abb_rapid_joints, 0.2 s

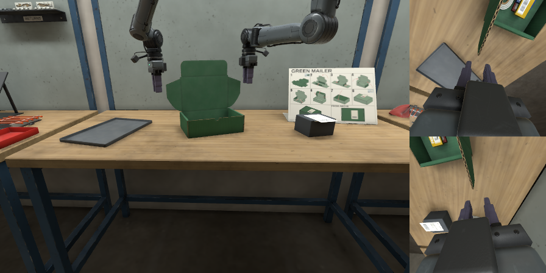R joints -2 0 13 98 7 -97 -83, 403 -341 212, -2 1 -100, 90 -44 -2, 30. L joints 51 -5 -31 21 -48 -60 -40, 593 77 196, -1 0 -100, -95 30 1, 30. Torso joints 761. Base. Camera -277 594 323, 69 -64 -34, -68 -73 -2
T_ROB_R: MoveAbsJ [-2.4,0.1,12.8,98.3,7.1,-97.2,-83.4], vmax, fine, tool0;
T_ROB_R: g_MoveTo 30.2;
T_ROB_L: MoveAbsJ [51.4,-4.9,-31.3,20.7,-48.2,-60.5,-39.6], vmax, fine, tool0;
T_ROB_L: g_MoveTo 29.9;
Set_torso [761.3];
Set_base [0.0,0.0,0.0];

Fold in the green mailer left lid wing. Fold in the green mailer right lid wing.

T_ROB_R: MoveAbsJ [-2.5,0.0,12.8,98.5,7.1,-97.3,-83.4], vmax, fine, tool0;
T_ROB_L: MoveAbsJ [55.2,-7.6,-27.8,14.4,-43.3,-62.5,-53.4], vmax, fine, tool0;
Set_base [0.1,0.0,0.0];
